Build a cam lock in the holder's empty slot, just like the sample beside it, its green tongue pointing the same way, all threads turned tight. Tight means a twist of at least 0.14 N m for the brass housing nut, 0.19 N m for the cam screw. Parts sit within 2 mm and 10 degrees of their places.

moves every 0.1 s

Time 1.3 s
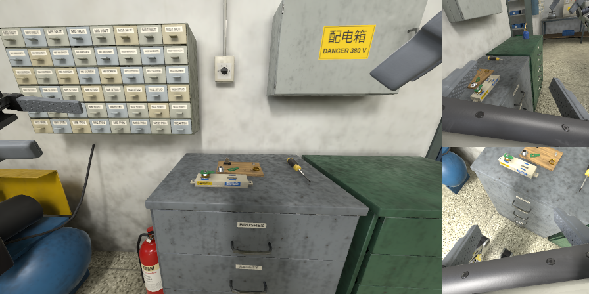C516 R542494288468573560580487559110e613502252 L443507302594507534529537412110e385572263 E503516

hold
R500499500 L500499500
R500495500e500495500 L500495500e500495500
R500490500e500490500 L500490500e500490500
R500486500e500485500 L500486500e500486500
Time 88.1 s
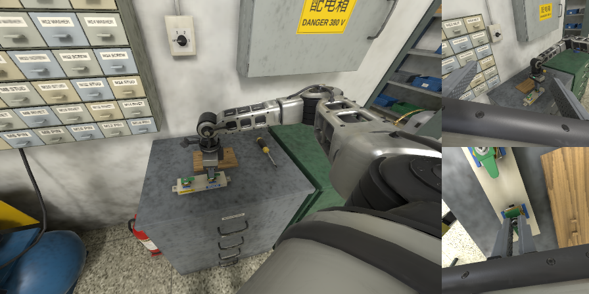C540 R491611341500600500503500600010e560540335 L407497250550507586579537451110e387562182 E463540

R500500500500555500500
R500500500500555500500
R500500500500555500500
R500500500500555500500
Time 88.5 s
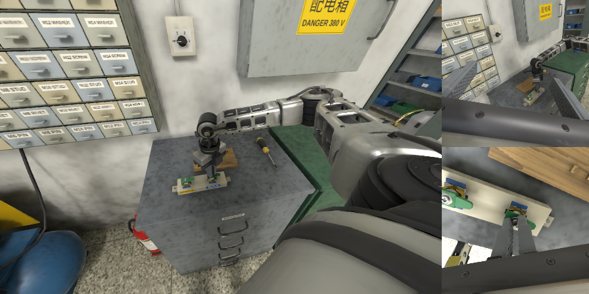C540 R491612341500600500576500564010e561541335 L407497250550507586579537451110e387562182 E463540

R500500500500555500500e500501500
R500500500500555500500
R500500500500555500500
R500500500500556500500
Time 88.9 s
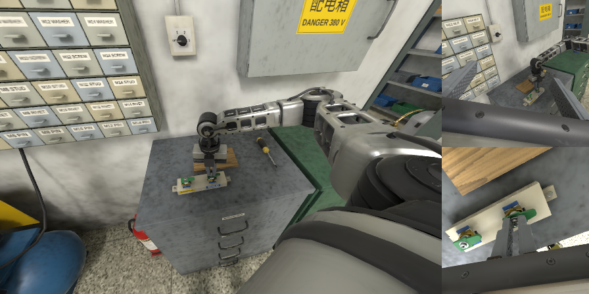C540 R491611341500600500599500487010e561541335 L407497250550507586579537451110e387562182 E463540

R500500500500556500500e500500500
R500500500500551500512
R500500500500532500500
hold
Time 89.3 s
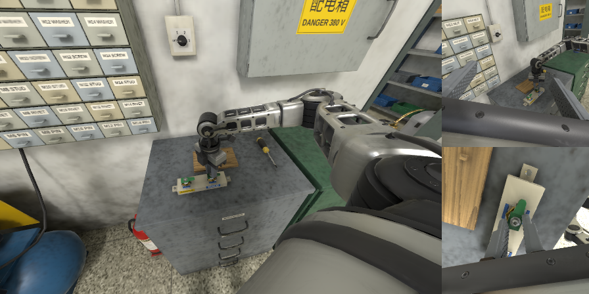C540 R491611341500600500567500426022e561542335 L407497250550507586579537451110e387562182 E463540

hold
R500500500500496500500
R500500500500477500500
R500500500500456500500
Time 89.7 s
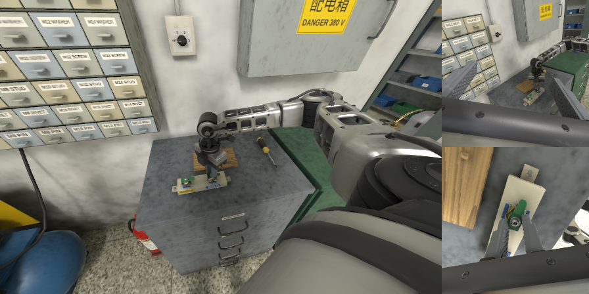C540 R491611341500600500577500436022e561542335 L407497250550507586579537451110e387562182 E463540

R500500500500446500500
R500500500500445500500
R500500500500445500500e499494501
R500500500500445500500
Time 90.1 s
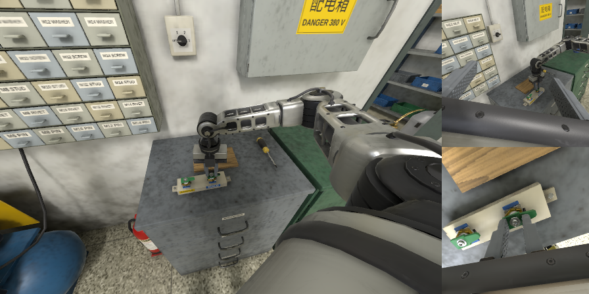C540 R491611341500600500599500513022e561541335 L407497250550507586579537451110e387562182 E463540

R500500500500445500500
R500500500500445500500
R500500500500445500500
R500500500500445500500
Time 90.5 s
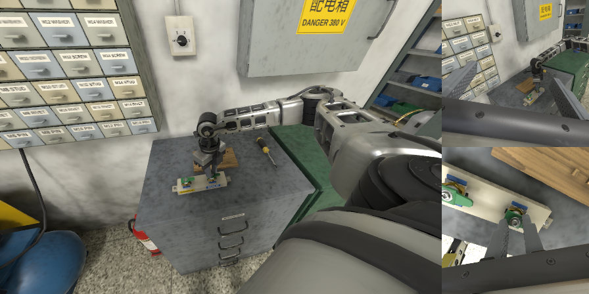C540 R491611341500600500557500582022e560540335 L407497250550507586579537451110e387562182 E463540

R500500500500444500500e499495501
R500500500500444500500
R500500500500445500500
R500500500500445500500
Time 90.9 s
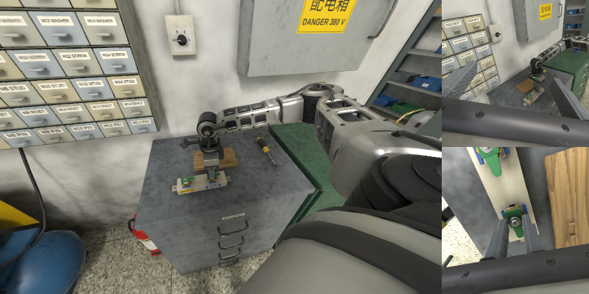C540 R491611341500600500477500597022e560538336 L407496250550507586579537451110e387561182 E463540

R500500500500445500500
R500500500500445500500
R500500500499445500500e500497500
R500500500499445500500
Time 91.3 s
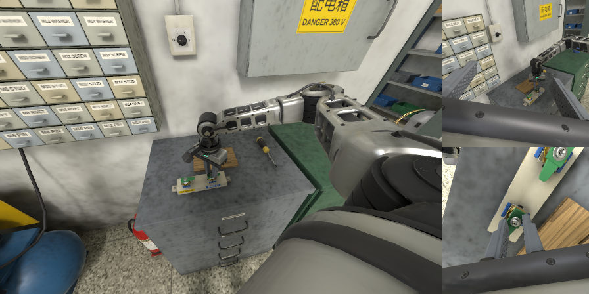C540 R491612341500600500412500548022e560538336 L407497250550507586579537451110e387562182 E463540

R500500500500445500500
R500500500500445500500
R500500500500445500500e498495501
R500500500500449500500
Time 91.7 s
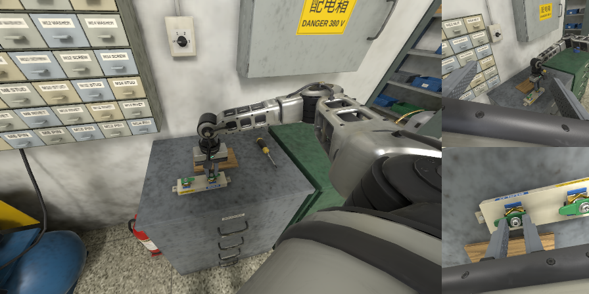C540 R491612341500600500406500467022e560537336 L407497250550507586579537451110e387562182 E463540

R500499500500468500500
R500500500500488500500
R500500500
hold
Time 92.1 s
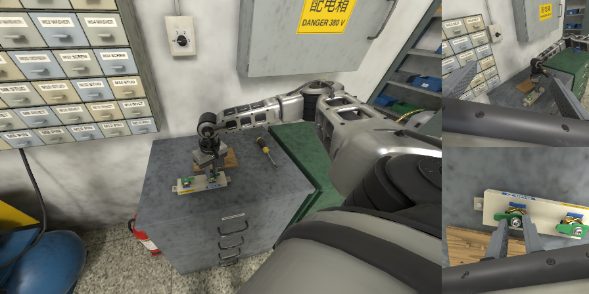C540 R491611341500600500419500441022e560537336 L407497250550507586579537451110e387562182 E463540

R500500500500501500478
hold
hold
hold
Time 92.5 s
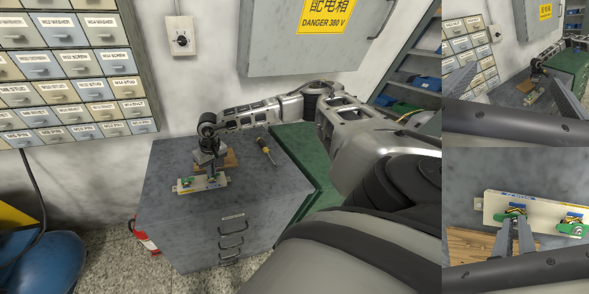C540 R491611341500600500419500442010e560537336 L407497250550507586579537451110e387562182 E463540

R500500500500504500500
R500500500500523500500
R500500500500544500500
R500500500500553500500
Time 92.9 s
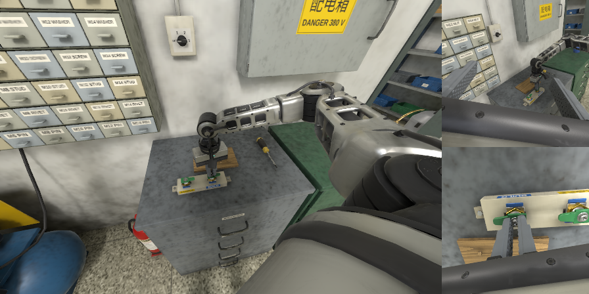C540 R491611341500600500404500473009e560537336 L407497250550507586579537451110e387562182 E463540

R500500500500555500500
R500500500500555500500e500500500
R500500500500555500500
R500500500500555500500
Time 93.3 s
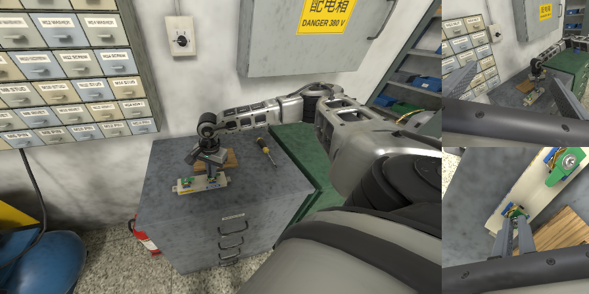C540 R491612341500600500415500553009e560538336 L407497250550507586579537451110e387562182 E463540

R500500500500555500500
R500500500500555500500
R500500500500556500500e501499500
R500500500500556500500
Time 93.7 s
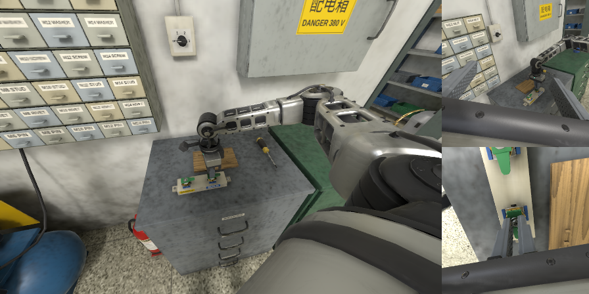C540 R491612341500600500483500598009e560539335 L407497250550507586579537451110e387562182 E463540

R500500500500555500500
R500500500500555500500
R500500500500555500500
R500500500500555500500e500500500
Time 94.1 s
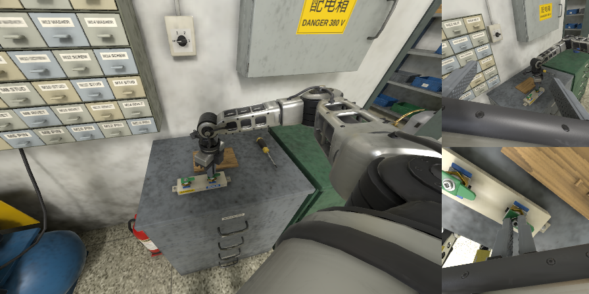C540 R491612341500600500561500579009e561540335 L407497250550507586579537451110e387562182 E463540

R500500500500555500500
R500500500500555500500
R500500500500555500500
R500500500500555500500
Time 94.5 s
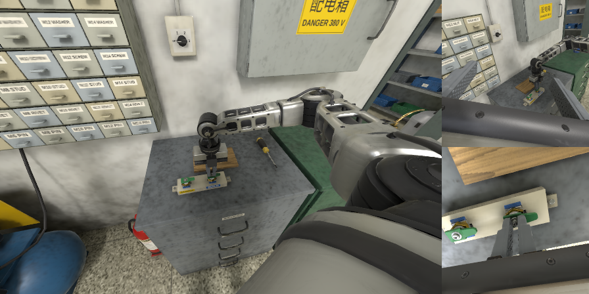C540 R491612341500600500600500507009e561541335 L407497250550507586579537451110e387562182 E463540

R500500500500556500500e499501500
R500500500500556500500
R500500500500551500513
R500500500500532500500
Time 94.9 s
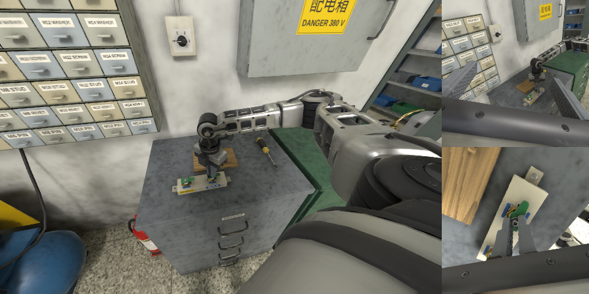C540 R491612341500600501574501432022e561542335 L407497250550507586579537451110e387562182 E463540

hold
hold
R500500500499496500500
R500500500499477500500
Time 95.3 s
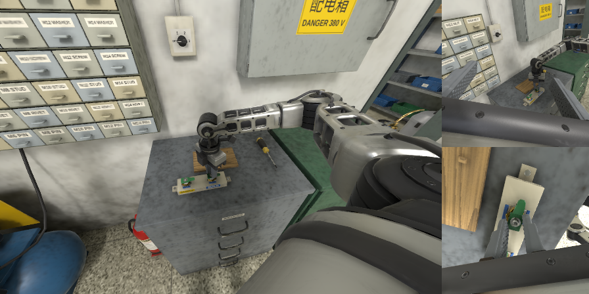C540 R491612341500600500568500427022e561543335 L407497250550507586579537451110e387562182 E463540

R500500500500456500500
R500500500500446500500e499495501
R500500499500445500500
R500500500500445500500
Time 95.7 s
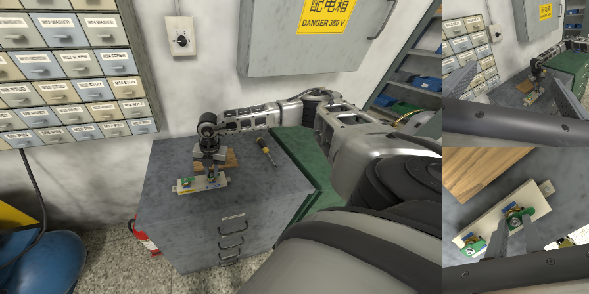C540 R491612341500600500600500492022e561541335 L407497250550507586579537451110e387562182 E463540

R500500500500445500500
R500500500500445500500
R500500500500445500500e499494501
R500500500500445501500
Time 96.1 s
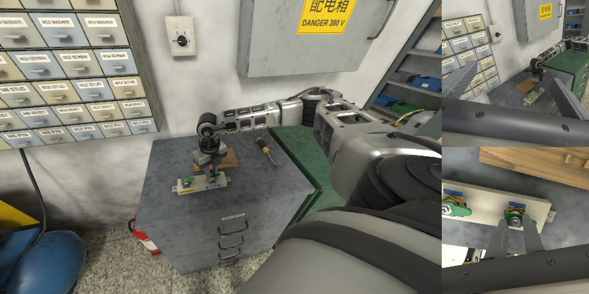C540 R491612341501600500573499568022e560540335 L407497250550507586579537451110e387562182 E463540

R500500500500445501500
R500500500500445500500
R500500500500445500500
R500500500500444500500
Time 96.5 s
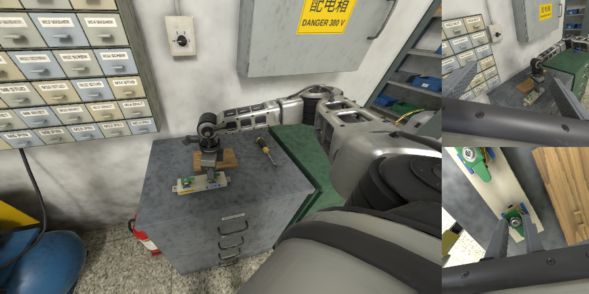C540 R491612341500600500498500600022e560539335 L407497250550507586579537451110e387562182 E463540

R500500500500444500500
R500500500500445500500e498495501
R500500500500445500500
R500500500500445500500
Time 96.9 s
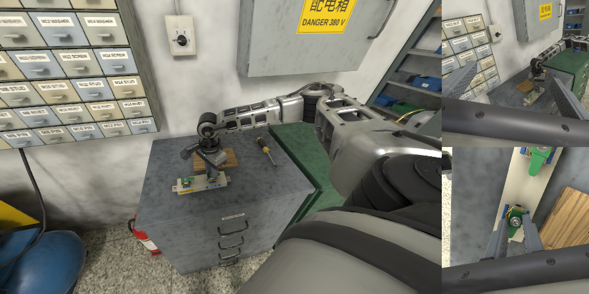C540 R491611341500600500424500565022e560538336 L407497250550507586579537451110e387562182 E463540

R500500500500445500500
R500500500500445500500
R500500500500445500500
R500500500500445500500e497494501
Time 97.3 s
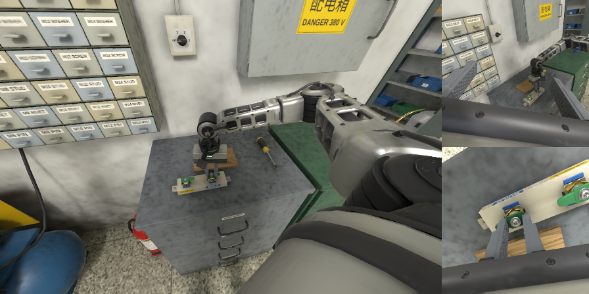C540 R491611341500600500401500487022e560538336 L407496250550507586579537451110e387561182 E463540

R500500500500449500500
R500500500500468500500
hold
R500500500500498500500
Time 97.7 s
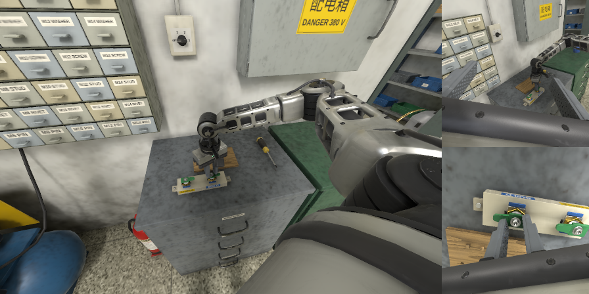C540 R491611341500600500419500442022e560536336 L407497250550507586579537451110e387562182 E463540

hold
hold
R500500500500501500478
hold
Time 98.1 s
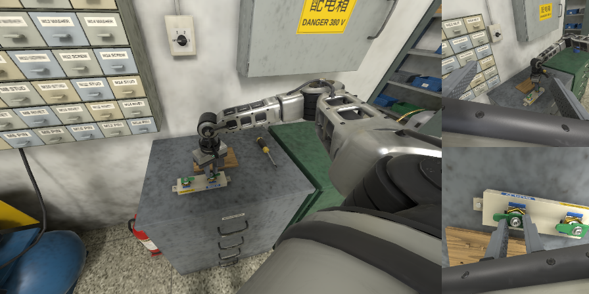C540 R491611341500600500419500442021e560536336 L407497250550507586579537451110e387562182 E463540

hold
hold
R500500500500503500500
R500500500500523500500
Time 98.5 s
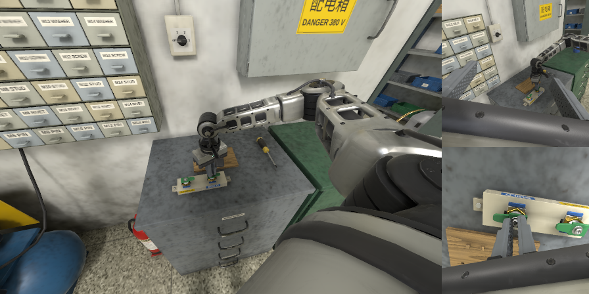C540 R491611341500600500418500443009e560536336 L407497250550507586579537451110e387562182 E463540

R500500500500544500500
R500500500500553500500
R500500500500555500500
R500500500500555500500
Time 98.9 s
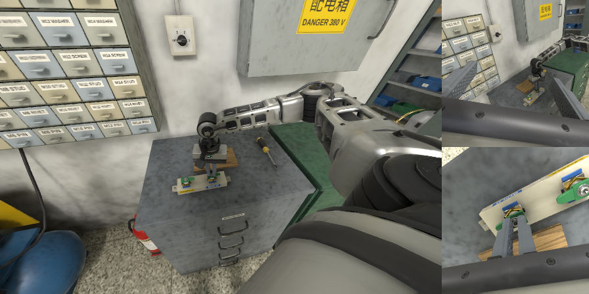C540 R491611341500600500401500514009e560538336 L407497250550507586579537451110e387562182 E463540

R500500500500555500500e500500500
R500500500500556500500
R500500500500556500500
R500500500500555500500
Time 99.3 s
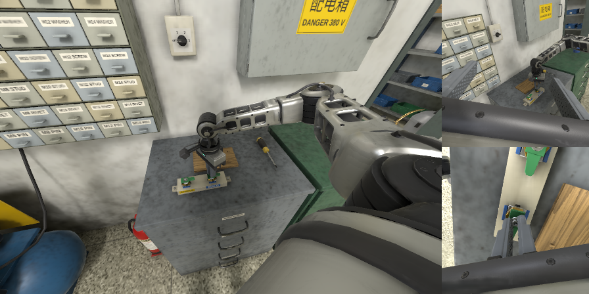C540 R491612341500600500444500583009e560539336 L407497250550507586579537451110e387562182 E463540

R500500500500555500500
R500500500500555500500e500500500
R501500500500555500500
R500500500500555500500
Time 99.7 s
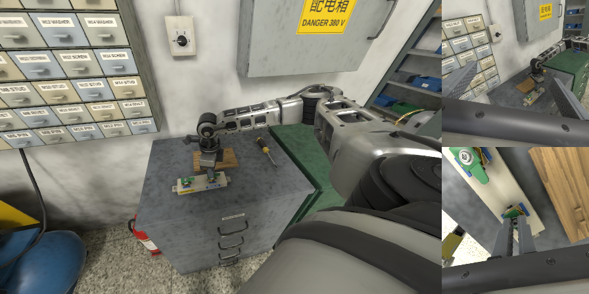C540 R491612341500600500524500597009e560539335 L407497250550507586579537451110e387562182 E463540

R500500500500555500500
R500500500500555500500
R500500500500555500500e500500500
R500500500500555500500
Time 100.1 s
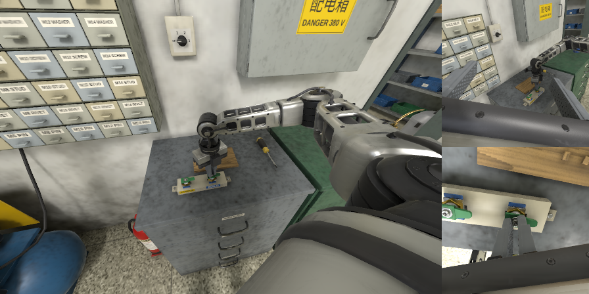C540 R491612341500600500588500547009e561541335 L407497250550507586579537451110e387562182 E463540

R500500500500555500500
R500500500500556500500
R500500500500556500500
R500500500500555500500e500500500
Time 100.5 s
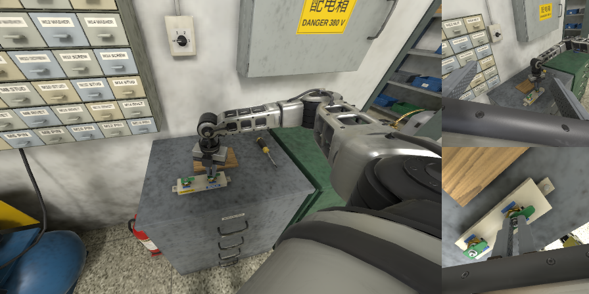C540 R491612341500600500594500466009e561542335 L407497250550507586579537451110e387562182 E463540

R500500500500551500513
R500500500500532500500
hold
R500500500500502500500
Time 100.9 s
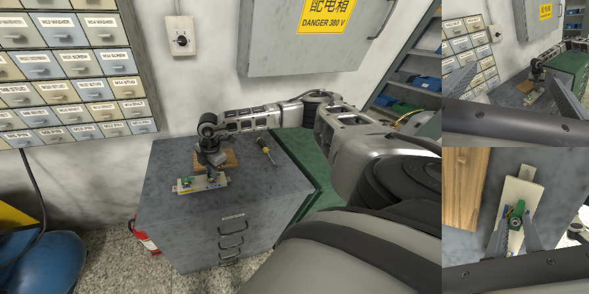C540 R491612341500600500567500425022e561542335 L407497250550507586579537451110e387562182 E463540

R500500500500496500500
R500500500500476500500
R500501500500456500500
R500500500500447500500
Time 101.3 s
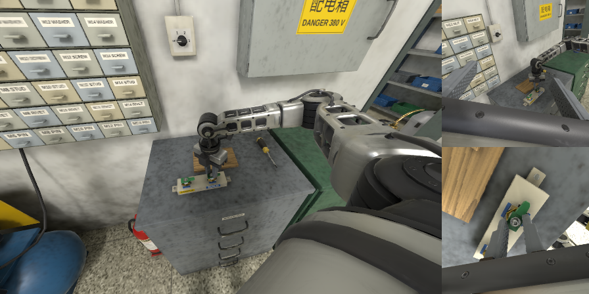C540 R491612341500600500588500452022e561542335 L407497250550507586579537451110e387562182 E463540

R500500500500445500500e498495501
R500500500500445500500
R500500500500445500500
R500500500500445500500
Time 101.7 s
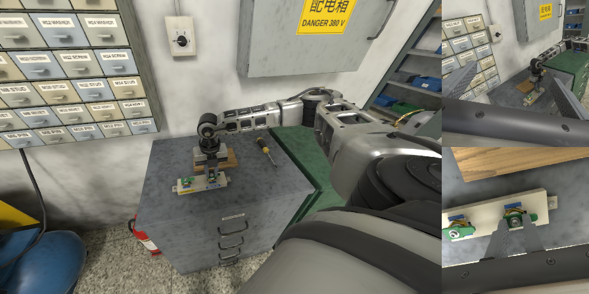C540 R491612341500600500594500533022e561541335 L407497250550507586579537451110e387562182 E463540

R500500500500445500500
R500500500500445500500
R500500500500444500500e499495501
R500500500500444500500
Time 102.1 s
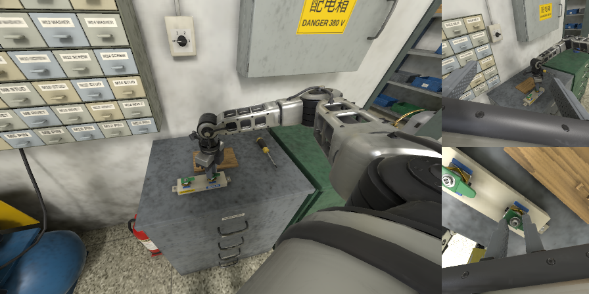C540 R491612341500600500538500592022e560540335 L407497250550507586579537451110e387562182 E463540

R500499500500445500500
R500500500500445500500
R500500500500445500500
R500500500500445500500e500497500
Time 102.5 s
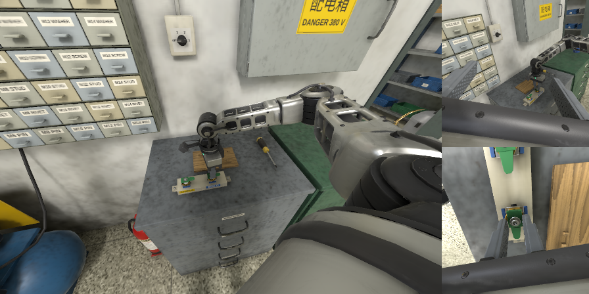C540 R491612341500600500457500590022e560539336 L407497250550507586579537451110e387562182 E463540

R500500500500445500500
R500501500499445500500
R500501499499445500500
R500500500500445500500e498496501
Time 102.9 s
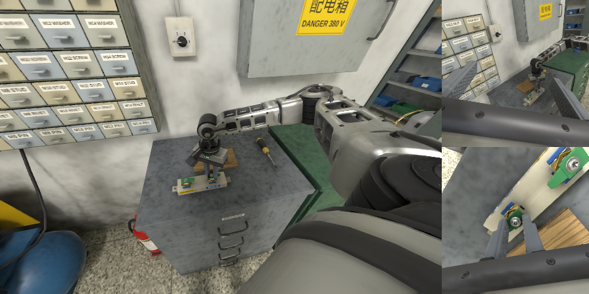C540 R491613341500600500404500529022e560539336 L407497250550507586579537451110e388562182 E463540

R500499500500445500500
R500499500500445500500
R500500500500449500500
R500500500500468500500
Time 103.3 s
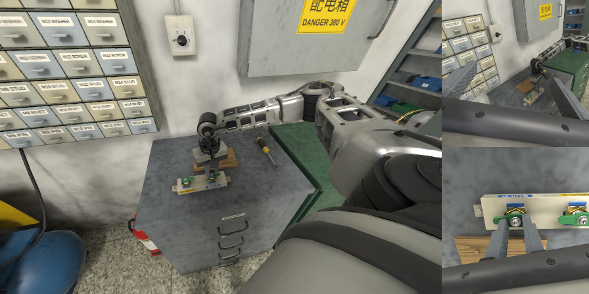C540 R491612341500600500413500450022e560537336 L407497250550507586579537451110e387561182 E463540

R500500500500488500500
hold
hold
R500500500500501500478
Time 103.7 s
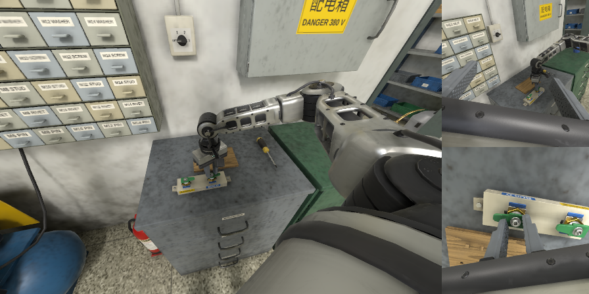C540 R491612341500600500419500441022e560537336 L407497250550507586579537451110e387562182 E463540

hold
hold
hold
R500500500500504500500
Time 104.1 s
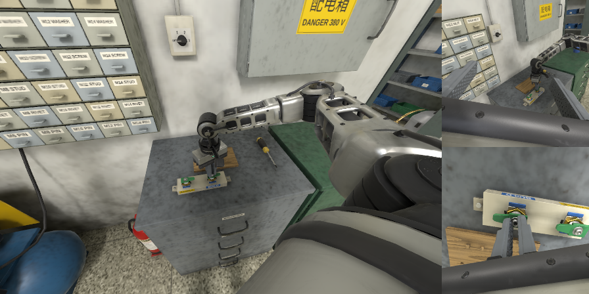C540 R491612341500600500418500442010e560537336 L407497250550507586579537451110e387562182 E463540

R500500500500523500500
R500500500500544500500e500500500
R500500500500553500500
R500500500500555500500
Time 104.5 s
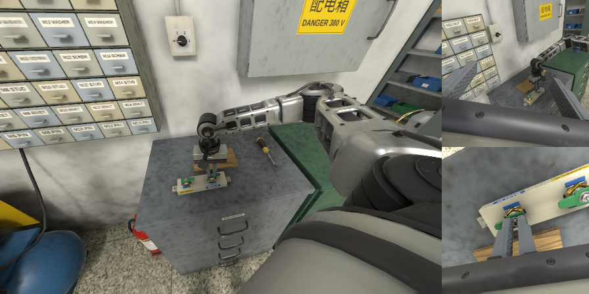C540 R491612341500600500400500503010e560538336 L407497250550507586579537451110e387562182 E463540

R500500500500555500500
R500500500500555500500e501499500
R500500500500555500500
R500500500500555500500
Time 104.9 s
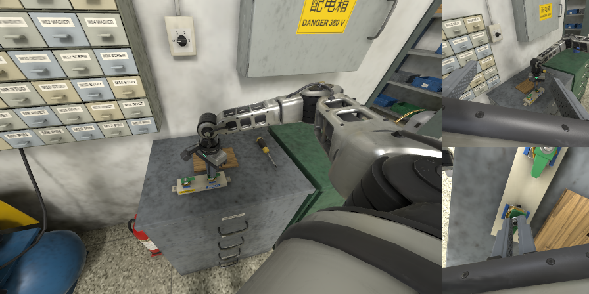C540 R491612341500600500435500576010e560538336 L407497250550507586579537451110e387562182 E463540

R500500500500555500500
R500500500500555500500
R500500500500556500500e500500500
R500500500500556500500
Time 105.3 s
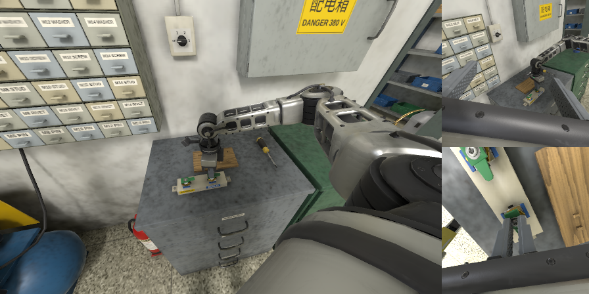C540 R491612341500600500514500599010e560539335 L407497250550507586579537451110e387562182 E463540

R500500500500555500500
R500500500500555500500
R500500500500555500500
R500500500500555500500e500500500
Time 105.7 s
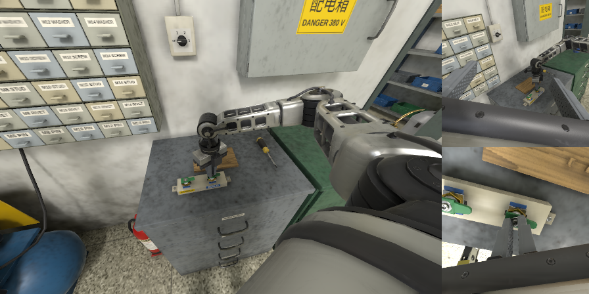C540 R491612341500600500583500556010e561541335 L407497250550507586579537451110e387562182 E463540

R500500500500555500500
R500500500500555500500
R500500500500555500500
R500500500500556500500
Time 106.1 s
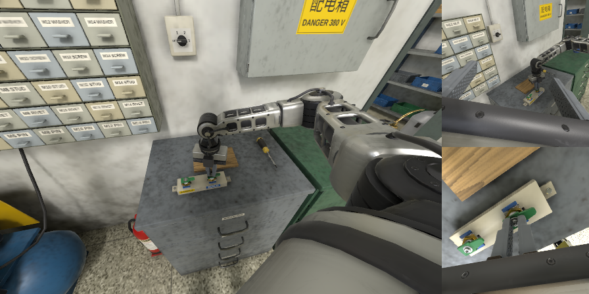C540 R491612341500600500597500476010e561541335 L407497250550507586579537451110e387562182 E463540

R500500500500556500500e499501500
R500500500500551500513
R500500500500532500500
hold
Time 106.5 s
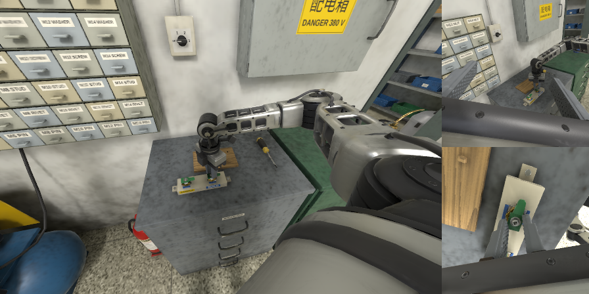C540 R491612341500600501566501425023e561542335 L407497250550507586579537451110e387562182 E463540

hold
R500500500500496500500
R500500500500477500500
R500500500500456500500
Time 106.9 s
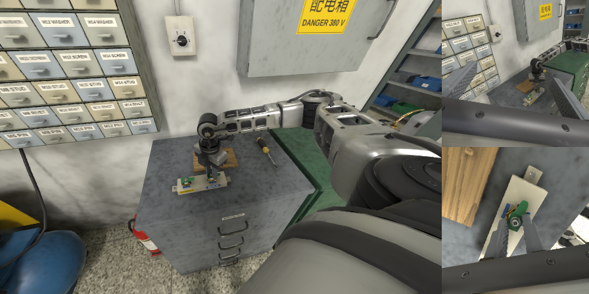C540 R491612341500600500582500443023e561542335 L407497250550507586579537451110e387562182 E463540

R500500500500446500500
R500500500500445500500e498495501
R500500500500445500500
R500500500500445500500
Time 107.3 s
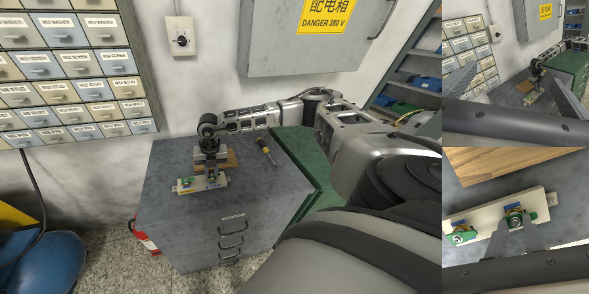C540 R491612341500600500597500523023e561541335 L407497250550507586579537451110e387562182 E463540

R500500500500445500500
R500500500500445500500
R500500500500445500500
R500500500500445500500e499494501
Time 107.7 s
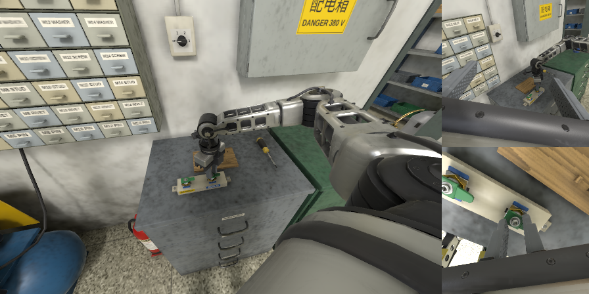C540 R491612341500600500548500588023e561541335 L407497250550507586579537451110e387562182 E463540

R500500500500445500500
R500500500500444500500
R500500500500444500500
R500500500500445500500
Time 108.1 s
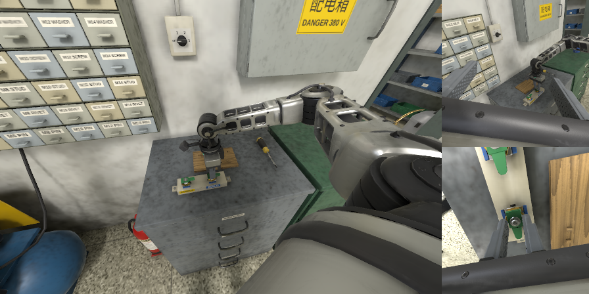C540 R491612341500600500467500594023e560539336 L407497250550507586579537451110e387562182 E463540

R500500500500445500500
R499500500500445500500
R500500500500445500500e498494501
R500500500500449500500
